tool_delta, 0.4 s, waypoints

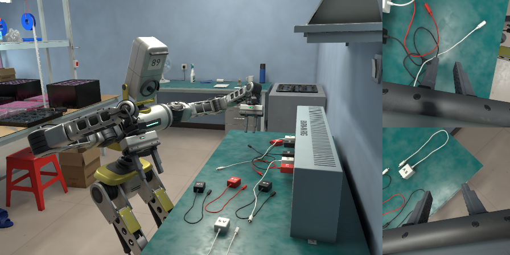R -132 400 932, 35 84 -41, -76 0 -65, 54. L 271 449 1531, -14 91 -39, -94 1 35, 28. Base. Camera 605, -1 27 96, 100 3 0

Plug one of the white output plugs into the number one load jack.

R500500500 L560551558474496560500 B500500500
